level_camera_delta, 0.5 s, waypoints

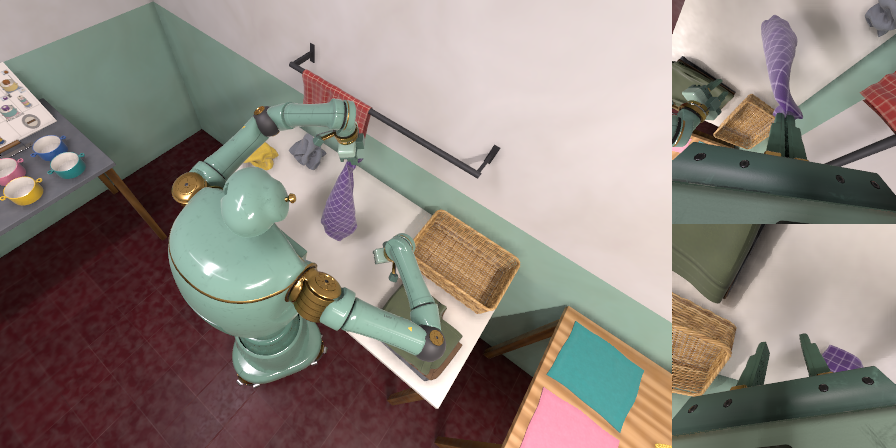R 242 1104 513, -5 97 25, -98 0 -20, 43. L 105 796 714, 27 96 11, 10 -14 98, 2. Base. Camera 1288, 5 86 51, 100 -6 0

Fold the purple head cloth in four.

R508501498491503498500 L510503494503518504498 B500500500
